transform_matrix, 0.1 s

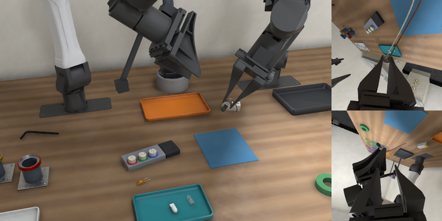R 337 -47 1006, 8 81 -58, -84 -25 -47, 36. L 361 31 943, 17 -65 -74, 61 66 -44, 16. Camera 925 -234 1301, -83 19 -53, 23 97 -1
right matrix: 0.529 -0.844 0.084 0.337 -0.531 -0.252 0.809 -0.047 -0.662 -0.473 -0.581 1.006; gripper: 0.036
left matrix: -0.776 0.607 0.172 0.361 0.375 0.663 -0.648 0.031 -0.507 -0.438 -0.742 0.943; gripper: 0.016

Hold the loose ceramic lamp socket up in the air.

right matrix: 0.674 -0.733 0.085 0.335 -0.477 -0.345 0.808 -0.035 -0.563 -0.586 -0.582 1.001
left matrix: -0.748 0.660 0.068 0.344 0.425 0.555 -0.715 0.033 -0.509 -0.506 -0.696 0.953; gripper: 0.012
